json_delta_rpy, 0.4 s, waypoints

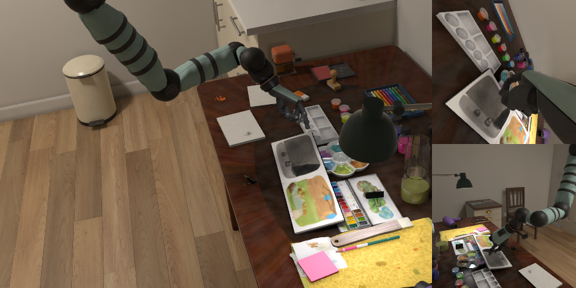R 500 -27 102, -19 -46 -87, 98 -8 -17, 0, tips 33 78 95, 26 110 121, 5 40 64, -11 37 59, -32 65 100. Base. Camera 138 -1483 1130, 7 81 -58, 98 -18 -13

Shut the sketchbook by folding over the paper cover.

{"arm": {"position": {"x": 0.0, "y": -0.3, "z": 0.0}, "rotation": {"roll": -0.1, "pitch": 0.0, "yaw": 0.0}, "thumb": {"thumb_x": 0.3, "thumb_y": -0.2, "thumb_z": 0.7}, "index": {"index_x": 0.3, "index_y": -0.2, "index_z": 0.1}, "middle": {"middle_x": 0.0, "middle_y": 0.0, "middle_z": -0.1}, "ring": {"ring_x": -0.3, "ring_y": 0.2, "ring_z": 0.3}, "little": {"little_x": -1.5, "little_y": 5.3, "little_z": 3.5}}, "base": {"forward": 1.1, "left": 84.0, "turn_left": 0.0}}
